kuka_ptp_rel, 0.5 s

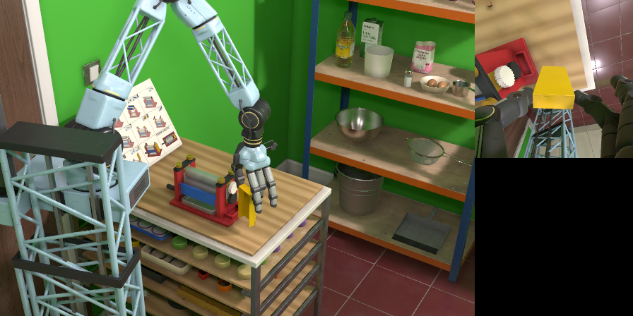R joints 22 34 -38 129 44 34 34, 347 -381 180, 1 7 -100, -63 -78 -6, 56, tips 0 -41 175, 30 95 176, 0 38 177, -30 95 176. Torso joints 685. Base. Camera -1364 -823 1347, 83 23 -51, 27 -96 0

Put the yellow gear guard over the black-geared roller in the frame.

PTP_REL {A1 -5.02, A2 3.66, A3 -5.95, A4 -1.46, A5 9.53, A6 8.53, A7 33.93}
GRIP(41.1)
